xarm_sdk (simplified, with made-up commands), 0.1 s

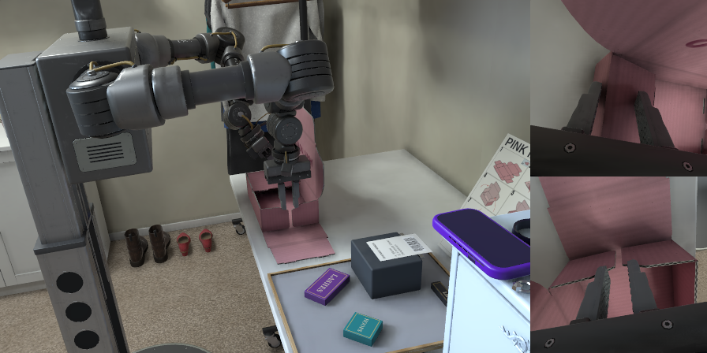R 450 -81 895, 0 0 -100, -100 1 0, 21. L 485 138 894, 53 -27 -81, -10 -96 25, 38. Base. Camera 188 -1186 1491, 17 90 -41, 97 -22 -8
right.set_servo_cartesian([450.1, -80.8, 895.5, -179.9, -0.2, -90.7])
right.set_gripper_position(166)
left.set_servo_cartesian([484.5, 138.0, 894.0, 162.5, -32.2, 3.6])
left.set_gripper_position(296)
base.move(0.0, 0.0, 0.0)

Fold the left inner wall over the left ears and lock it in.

right.set_servo_cartesian([450.1, -82.3, 886.4, -180.2, -0.2, -90.7])
right.set_gripper_position(191)
left.set_servo_cartesian([488.1, 136.1, 880.3, 175.2, -32.5, -0.2])
left.set_gripper_position(249)
